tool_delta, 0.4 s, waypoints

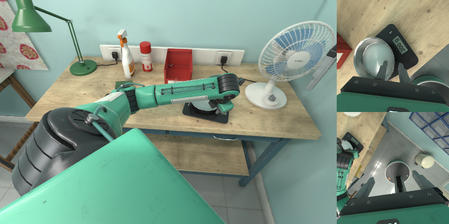R 327 214 223, 0 100 0, 65 0 -76, 110. L 216 565 537, 6 92 39, 44 32 -84, 32. Camera 632, 0 74 67, 100 0 0

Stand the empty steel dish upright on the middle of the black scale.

R500500500500500500500 L517493432500500500569
